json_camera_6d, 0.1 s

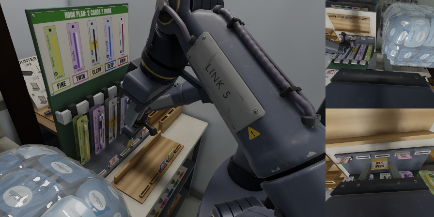R -149 141 907, -34 69 64, -50 44 -74, 49. L -59 16 406, -42 64 65, -50 43 -75, 17. Base. Camera 721, 8 -84 -54
{"right": {"position": [-0.149, 0.141, 0.907], "rotation": [0.797, 0.570, -0.199, -0.501, 0.441, -0.744], "gripper": 0.049}, "left": {"position": [-0.059, 0.016, 0.406], "rotation": [0.757, 0.638, -0.141, -0.503, 0.432, -0.749], "gripper": 0.017}, "base": [0.000, 0.000, 0.000]}

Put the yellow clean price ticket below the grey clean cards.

{"right": {"position": [-0.172, 0.157, 0.918], "rotation": [0.798, 0.567, -0.203, -0.500, 0.436, -0.748], "gripper": 0.043}, "left": {"position": [-0.059, 0.016, 0.406], "rotation": [0.757, 0.638, -0.142, -0.503, 0.431, -0.749], "gripper": 0.017}, "base": [0.000, 0.000, 0.000]}
